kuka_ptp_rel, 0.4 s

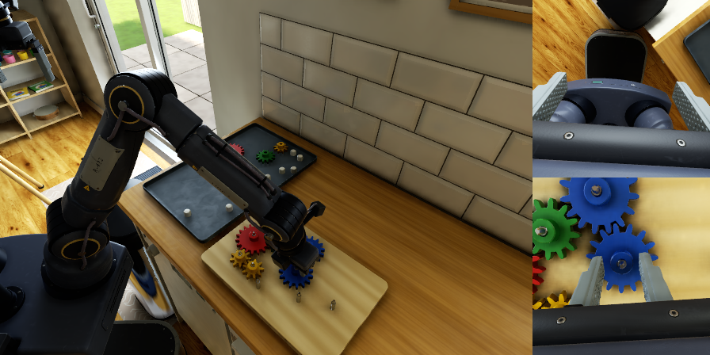R joints 63 18 -46 93 39 53 -82, 37 -671 970, 17 -16 -97, -68 -74 0, 36. L joints -49 28 -3 59 -13 108 44, 378 -16 1287, 0 0 -100, 0 -100 0, 110. Torso joints 543. Base. Camera -381 -611 1627, 74 1 -67, -1 -100 -2

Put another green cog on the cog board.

R: PTP_REL {A1 -13.05, A2 -4.34, A3 -1.49, A4 0.05, A5 -11.16, A6 -1.05, A7 16.49}
L: PTP_REL {A1 -0.02, A2 0.03, A3 0.00, A4 -0.05, A5 0.00, A6 0.03, A7 0.02}
